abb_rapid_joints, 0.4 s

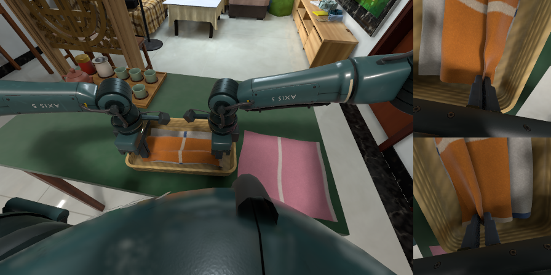R joints 95 7 -109 97 -87 71 -10, 383 37 24, 0 0 -100, 99 15 0, 10. L joints 86 68 -103 129 -101 78 -19, 336 257 25, -1 -1 -100, -99 -15 1, 3. Torso joints 285. Base. Head 12 52. Camera 102 16 456, 60 13 -79, 21 -98 0
T_ROB_R: MoveAbsJ [94.9,6.6,-109.4,97.1,-87.0,70.8,-9.6], vmax, fine, tool0;
T_ROB_R: g_MoveTo 9.6;
T_ROB_L: MoveAbsJ [86.1,67.8,-102.6,128.9,-100.9,78.2,-19.3], vmax, fine, tool0;
T_ROB_L: g_MoveTo 2.7;
Set_torso [285.0];
Set_base [0.0,0.0,0.0];
Set_head [12.0,52.0];

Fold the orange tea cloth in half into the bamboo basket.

T_ROB_R: MoveAbsJ [94.6,6.3,-109.4,95.6,-87.1,70.8,-10.5], vmax, fine, tool0;
T_ROB_R: g_MoveTo 9.1;
T_ROB_L: MoveAbsJ [86.1,67.8,-102.6,128.8,-100.9,78.2,-19.3], vmax, fine, tool0;
T_ROB_L: g_MoveTo 5.2;
Set_base [0.1,0.1,0.0];
